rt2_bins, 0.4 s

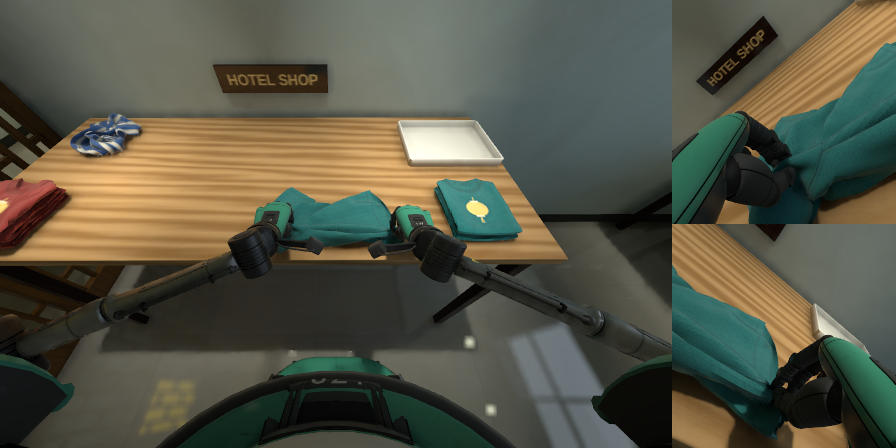R 451 -157 845, 31 1 -95, 95 0 31, 0, tips 17 48 121, 23 59 126, 4 55 124, -13 52 122, -27 53 109. L 455 123 852, 31 0 -95, -95 -1 -31, 0, tips 16 -45 122, 21 -60 126, 4 -58 126, -13 -52 122, -28 -54 110. Base. Head 0 48. Camera 116 0 1323, 60 0 -80, 0 -100 0

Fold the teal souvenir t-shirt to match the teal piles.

0 128 127 128 128 131 128 224 125 102 138 129 141 132 127 136 131 128 133 128 128 134 128 128 129 128 128 133 128 226 125 152 138 129 115 132 127 121 130 128 122 128 128 122 128 128 128 128 128 128
